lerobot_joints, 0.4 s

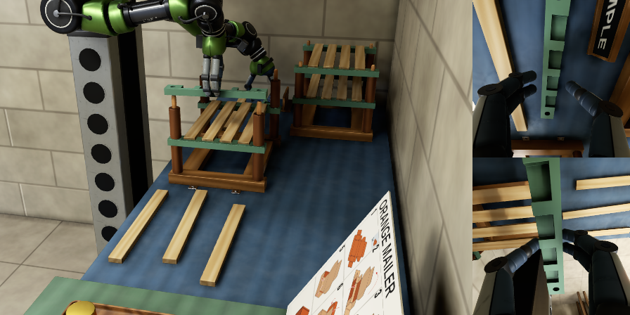R joints 1 -36 138 39 -99 97, 232 -158 279, -1 -3 -100, -1 -100 3, 28, tips 0 -24 145, 12 22 145, -12 22 146. L joints 62 -17 89 42 -62 95, 264 425 65, 0 0 -100, 100 -10 0, 43, tips 0 31 145, 12 -30 146, -12 -30 146. Torso joints 816. Base. Camera 539 -1405 688, -18 89 -43, 98 20 0
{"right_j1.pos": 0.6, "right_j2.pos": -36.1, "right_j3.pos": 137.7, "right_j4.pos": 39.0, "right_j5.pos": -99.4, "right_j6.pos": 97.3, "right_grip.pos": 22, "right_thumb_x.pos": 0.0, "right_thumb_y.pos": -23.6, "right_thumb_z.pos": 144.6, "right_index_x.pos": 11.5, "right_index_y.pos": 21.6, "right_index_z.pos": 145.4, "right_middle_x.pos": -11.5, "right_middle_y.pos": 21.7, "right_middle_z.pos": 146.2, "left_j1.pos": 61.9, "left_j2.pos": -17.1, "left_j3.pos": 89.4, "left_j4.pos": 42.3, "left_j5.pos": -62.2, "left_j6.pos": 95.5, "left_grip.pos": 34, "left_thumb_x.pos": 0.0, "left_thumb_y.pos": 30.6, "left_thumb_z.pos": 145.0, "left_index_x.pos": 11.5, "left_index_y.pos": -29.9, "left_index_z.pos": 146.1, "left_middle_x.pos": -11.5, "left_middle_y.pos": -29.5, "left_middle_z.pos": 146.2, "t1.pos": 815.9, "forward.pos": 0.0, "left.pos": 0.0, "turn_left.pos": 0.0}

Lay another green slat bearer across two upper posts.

{"right_j1.pos": 0.4, "right_j2.pos": -35.9, "right_j3.pos": 137.4, "right_j4.pos": 38.9, "right_j5.pos": -99.6, "right_j6.pos": 97.7, "right_grip.pos": 11, "right_thumb_x.pos": 0.0, "right_thumb_y.pos": -4.6, "right_thumb_z.pos": 138.0, "right_index_x.pos": 11.5, "right_index_y.pos": 5.2, "right_index_z.pos": 139.0, "right_middle_x.pos": -11.5, "right_middle_y.pos": 5.1, "right_middle_z.pos": 140.7, "left_j1.pos": 61.8, "left_j2.pos": -16.8, "left_j3.pos": 88.0, "left_j4.pos": 42.6, "left_j5.pos": -61.0, "left_j6.pos": 95.2, "left_grip.pos": 34, "left_thumb_x.pos": 0.0, "left_thumb_y.pos": 31.0, "left_thumb_z.pos": 144.8, "left_index_x.pos": 11.5, "left_index_y.pos": -29.3, "left_index_z.pos": 146.0, "left_middle_x.pos": -11.5, "left_middle_y.pos": -30.3, "left_middle_z.pos": 146.1, "t1.pos": 815.9, "forward.pos": 0.0, "left.pos": 0.0, "turn_left.pos": 0.0}
